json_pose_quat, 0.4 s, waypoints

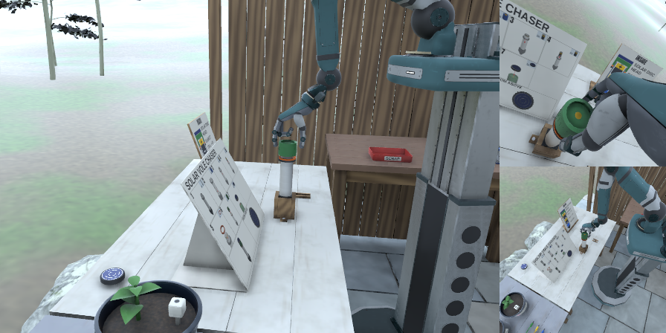R 456 -38 251, 4 20 -98, 90 -43 -5, 47, tips 15 4 124, 15 90 126, 6 43 74. Base. Camera 674 1133 561, -8 -95 -31, -100 8 1
{"arm": {"position": [0.456, -0.038, 0.251], "rotation": [0.075, -0.841, -0.531, -0.072], "gripper": 0.047, "thumb": [0.015, 0.004, 0.124], "index": [0.015, 0.090, 0.126], "middle": [0.006, 0.043, 0.074]}, "base": [0.000, 0.000, 0.000]}

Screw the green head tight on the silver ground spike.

{"arm": {"position": [0.455, -0.036, 0.254], "rotation": [0.001, -0.752, -0.659, -0.002], "thumb": [0.015, 0.005, 0.124], "middle": [0.006, 0.044, 0.073]}}
